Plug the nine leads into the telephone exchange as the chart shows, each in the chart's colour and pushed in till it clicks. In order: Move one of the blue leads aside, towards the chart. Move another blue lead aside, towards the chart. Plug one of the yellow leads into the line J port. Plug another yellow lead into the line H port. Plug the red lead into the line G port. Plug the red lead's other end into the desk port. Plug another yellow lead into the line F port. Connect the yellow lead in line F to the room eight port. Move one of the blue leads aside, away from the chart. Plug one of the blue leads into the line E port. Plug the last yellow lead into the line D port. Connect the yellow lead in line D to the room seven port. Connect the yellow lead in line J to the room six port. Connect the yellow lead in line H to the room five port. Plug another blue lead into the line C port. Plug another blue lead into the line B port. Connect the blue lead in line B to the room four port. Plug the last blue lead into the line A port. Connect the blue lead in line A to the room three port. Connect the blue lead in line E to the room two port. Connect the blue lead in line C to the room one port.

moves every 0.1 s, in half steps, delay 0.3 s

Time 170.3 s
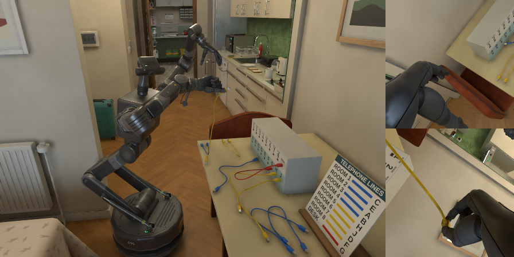C524 R533584559595510470530501595000t515536624i517557625m506545563r490543556l478541551e435602493 L523575666500600500404500528096t515512623i521394624m504394625r487393622l472396602e482585722

R499468492
hold
hold
hold
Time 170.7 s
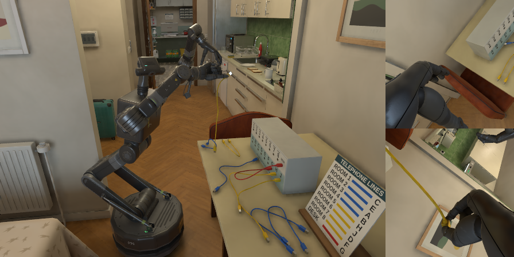C524 R533569554599505484516499599000t515536624i517557625m506545563r490543556l478541551e432601492 L523575666500600500404500528096t515512623i521394624m504394625r487393622l472396602e482585722

hold
hold
hold
hold
